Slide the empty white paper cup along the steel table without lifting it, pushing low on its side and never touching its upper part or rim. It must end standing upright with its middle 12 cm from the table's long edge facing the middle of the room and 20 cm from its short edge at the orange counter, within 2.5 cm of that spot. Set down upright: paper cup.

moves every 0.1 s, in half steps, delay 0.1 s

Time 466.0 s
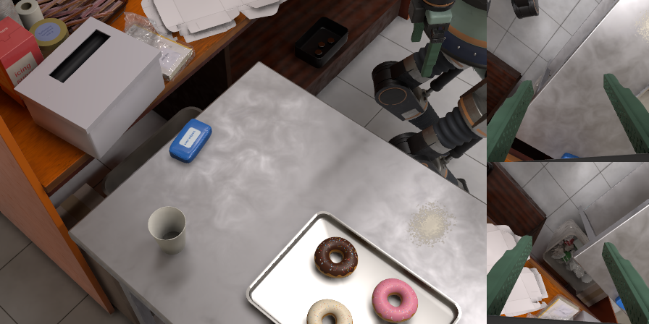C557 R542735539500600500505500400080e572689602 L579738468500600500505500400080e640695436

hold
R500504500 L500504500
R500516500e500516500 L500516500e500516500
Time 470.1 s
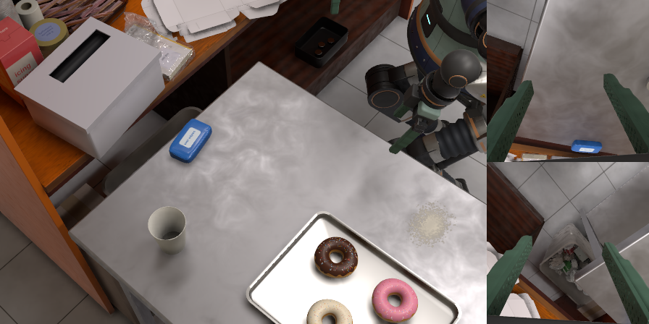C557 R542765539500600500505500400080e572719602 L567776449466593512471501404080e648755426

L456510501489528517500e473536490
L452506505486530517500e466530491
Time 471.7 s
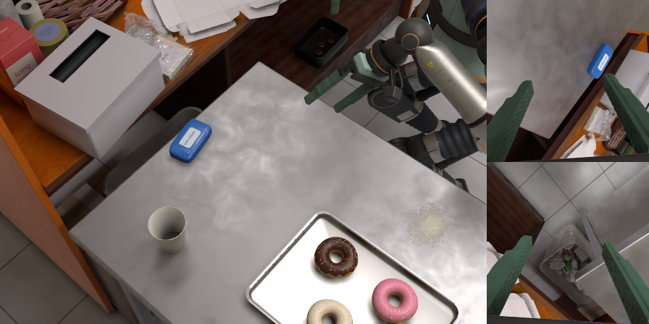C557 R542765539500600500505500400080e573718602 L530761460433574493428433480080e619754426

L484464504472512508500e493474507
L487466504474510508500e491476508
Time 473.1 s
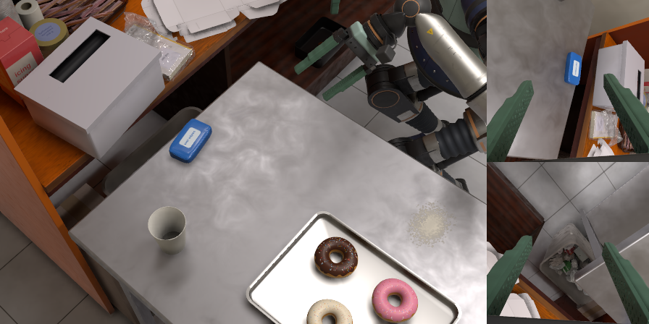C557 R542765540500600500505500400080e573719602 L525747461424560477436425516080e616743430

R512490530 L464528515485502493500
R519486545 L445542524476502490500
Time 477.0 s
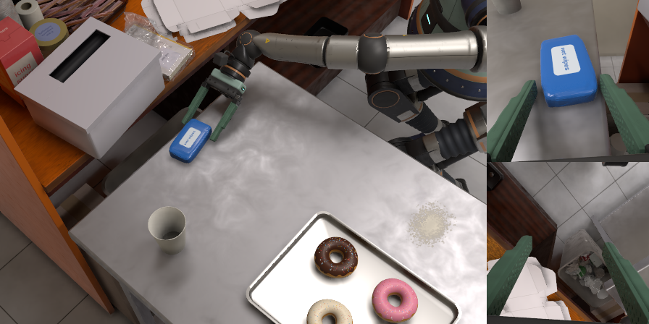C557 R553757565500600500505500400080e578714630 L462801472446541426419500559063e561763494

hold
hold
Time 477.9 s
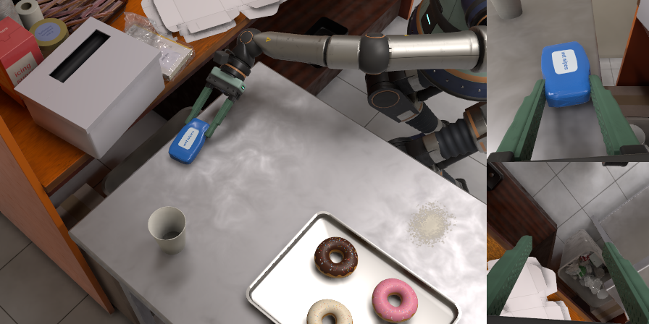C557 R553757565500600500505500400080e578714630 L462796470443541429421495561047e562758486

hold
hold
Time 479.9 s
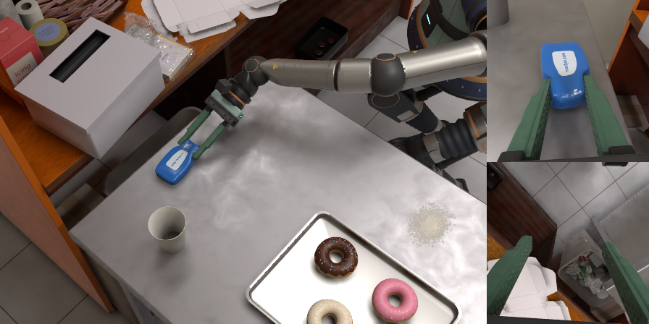C557 R553757565500600500505500400080e578714630 L456798455430541441430482569035e565759472

L482500439508512509500
L482500436508512509500
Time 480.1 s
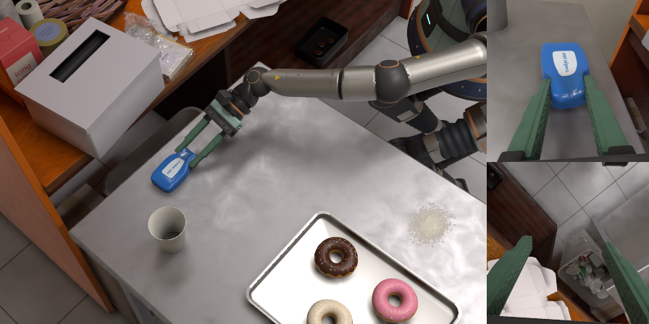C557 R553757565500600500505500400080e578714630 L455798450428541444433478571035e566759470

L485498436507514507500
L488498436506514509500
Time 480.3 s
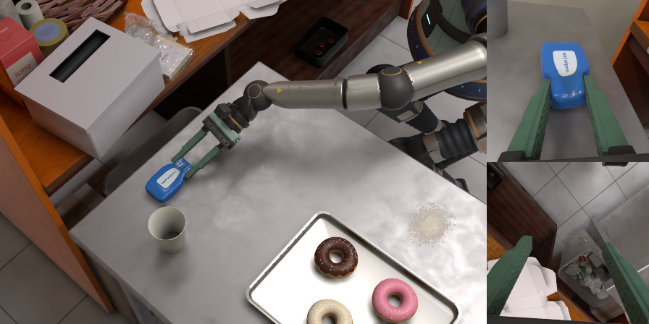C557 R553757565500600500505500400080e578714630 L452798442423540450438473574035e568761464

L488500442507512510500
L491500450507510507500
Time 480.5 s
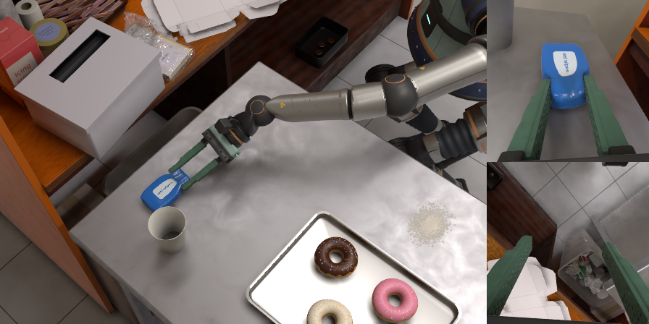C557 R553757565500600500505500400080e578714630 L451798437420539454442471576035e569762463

L493498459506508506500
L497500472504506504500
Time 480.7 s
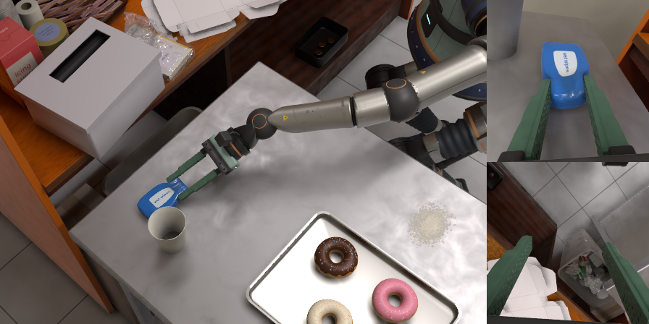C557 R553757565500600500505500400080e578714630 L450797431418538458445467577035e570764461

L499500482
hold
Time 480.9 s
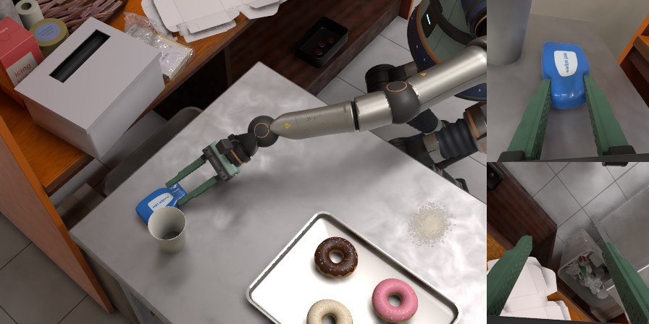C557 R553757565500600500505500400080e578714630 L450798428416538460447465578035e570765460

hold
hold
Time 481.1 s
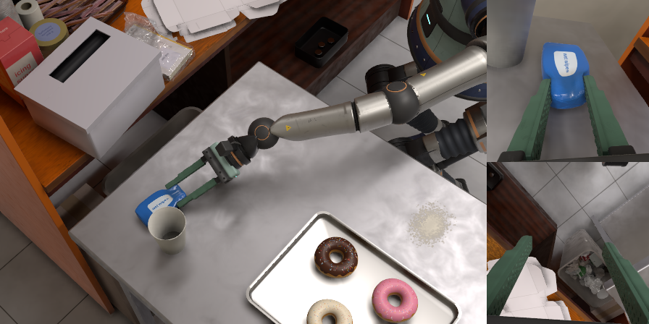C557 R553757565500600500505500400080e578714630 L450797428416538460447465578035e570765460

L502502490500502500500
L502500479
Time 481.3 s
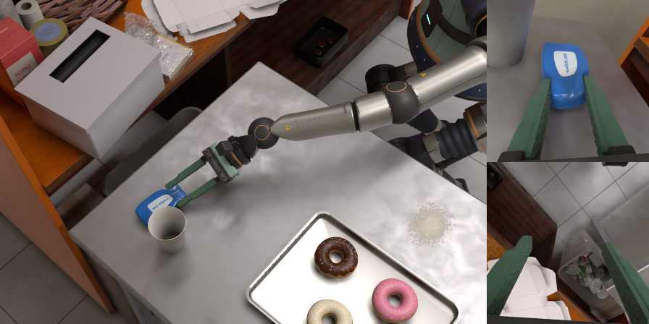C557 R553757565500600500505500400080e578714630 L450798428416538460448465578035e570765461

L502500467
L502500470
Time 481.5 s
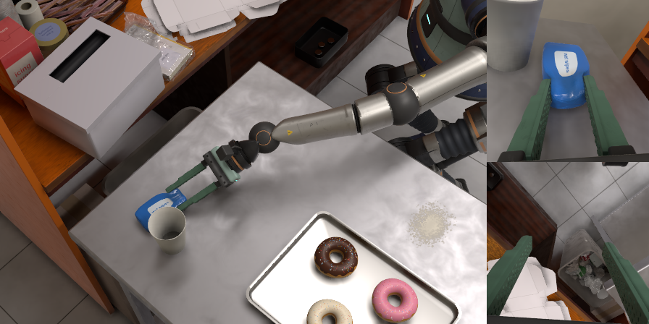C557 R553757565500600500505500400080e578714630 L450798424416538461448465578035e570766461

L504500476
L506500486500498500500
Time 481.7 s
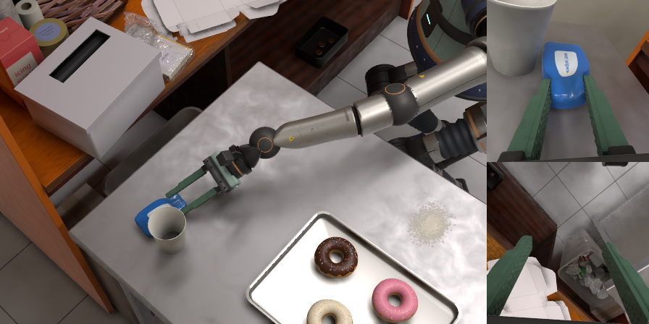C557 R553757565500600500505500400080e578714630 L451798422416538461448465578035e570767461

L506502492500494500500
L504500496500490500500
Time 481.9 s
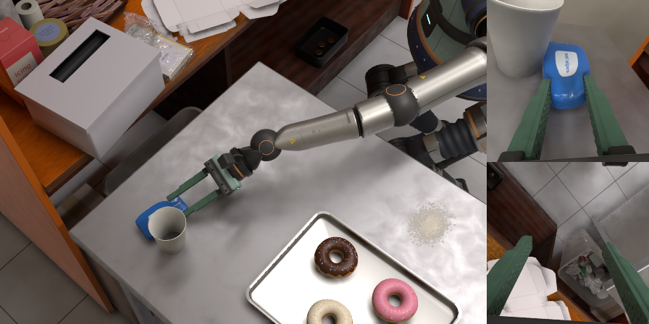C557 R553757565500600500505500400080e578714630 L451798421417538459447465577035e570767460

L506500497500486500500
L507498496500484500500
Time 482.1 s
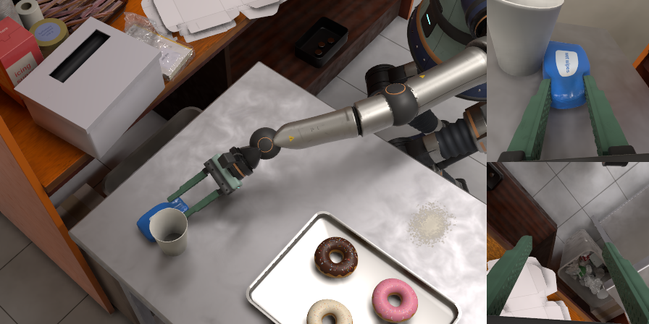C557 R553757565500600500505500400080e578714630 L452798420419538455443465574035e570767461

L509498494500480500500
L511498494499478501500
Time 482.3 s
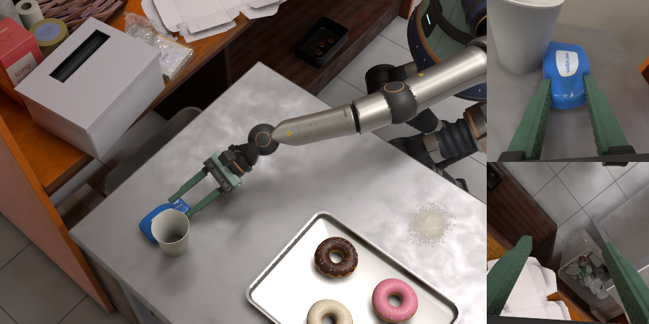C557 R553757565500600500505500400080e578714630 L453798420422538450438465570035e569767463

L516500496499478501500
L518500496500478500500
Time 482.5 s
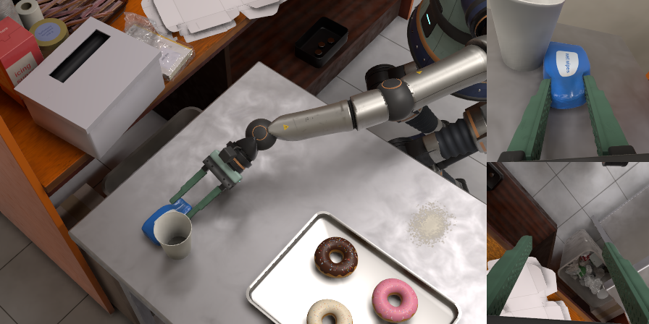C557 R553757565500600500505500400080e578714630 L454798419426537443432465565035e569766464

L518500499501480499500
L516500499500480500500
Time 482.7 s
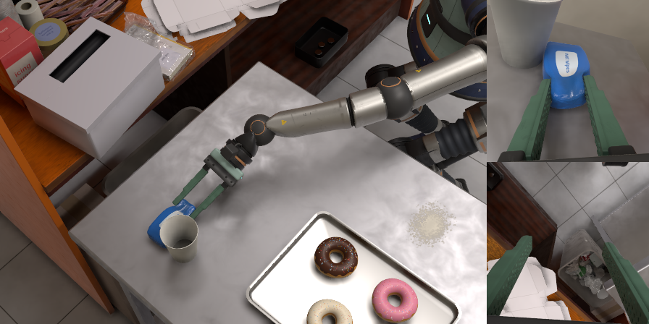C557 R553757565500600500505500400080e578714630 L456798419431538438427465559035e568766465

L514500497500484500500
L514502500500488500500
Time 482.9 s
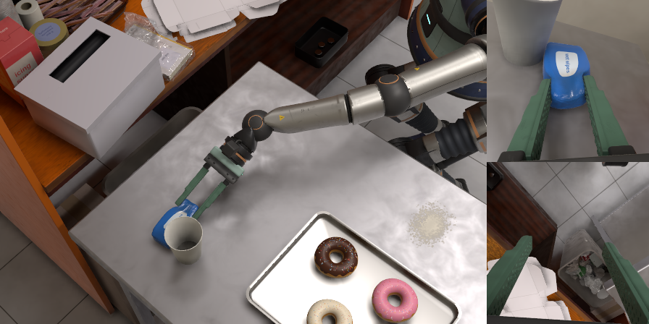C557 R553757565500600500505500400080e578714630 L458798419435538434424465555035e567766467

L511498500500490500500
L507500499500492500500
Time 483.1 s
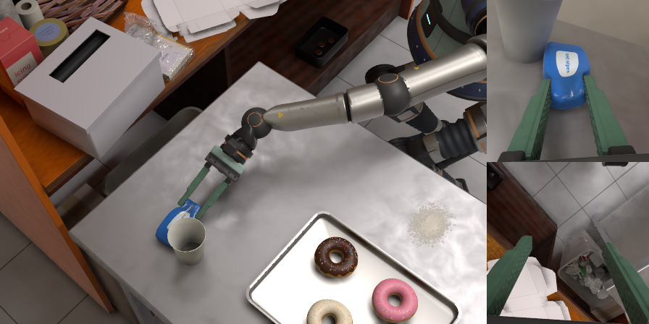C557 R553757565500600500505500400080e578714630 L459798419437537432422465552035e567766467

L503502500
hold
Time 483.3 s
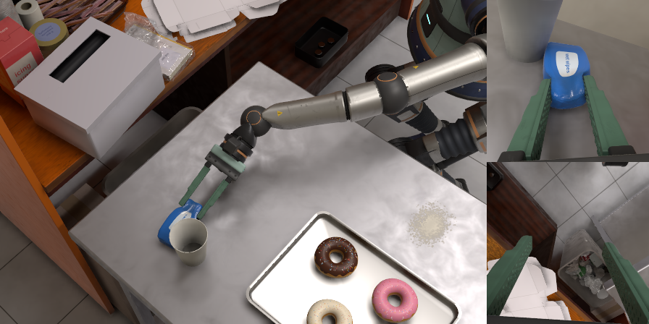C557 R553757565500600500505500400080e578714630 L460798419439537430421465550035e567766468

hold
L494498500499502499500
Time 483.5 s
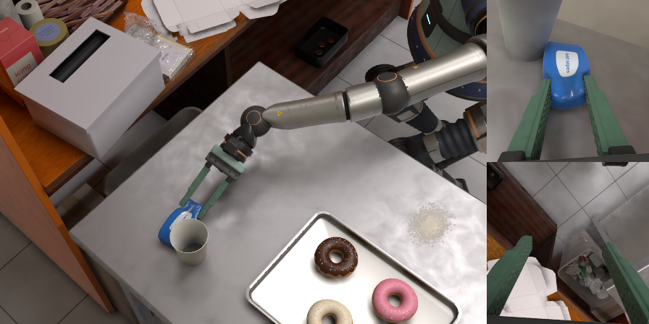C557 R553757565500600500505500400080e578714630 L460798419439537430421465550035e567766468

L490498498499506499500
L492500491500514500500
